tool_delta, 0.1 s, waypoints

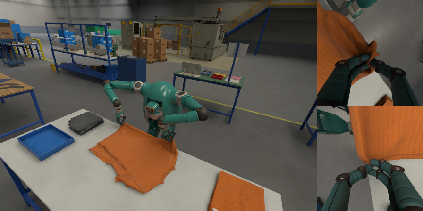R -323 847 1267, 12 98 15, -57 19 -80, 0, tips 0 -3 141, 12 7 145, -12 1 143. L 148 822 1012, 40 90 19, 81 -45 39, 0, tips 0 7 142, 12 -7 144, -12 -7 145. Base. Camera 909, 2 45 89, 100 -5 0

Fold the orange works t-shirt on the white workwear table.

R500517482498500501500t500518488i500480490m500488493 L486493463499499503501t500478487i500517491m500520490 B500500500
